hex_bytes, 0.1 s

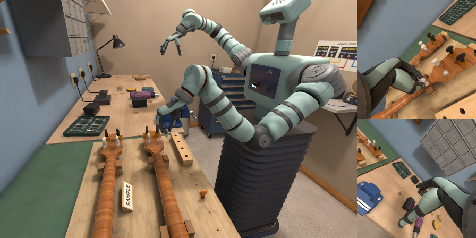R -35 65 1004, 0 100 0, -96 0 -27, 81, tips 13 -10 103, 18 89 104, 3 90 105. L -26 278 510, 1 100 -1, 92 0 39, 4, tips 13 -29 104, 20 -46 105, 5 -45 105. Base. Camera 423, 2 42 91, 100 -6 0

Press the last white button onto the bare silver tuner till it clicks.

8008008008008008000008008008008008008008008008008C77D58227F97FA862FFF800800800800800800800800800800800800
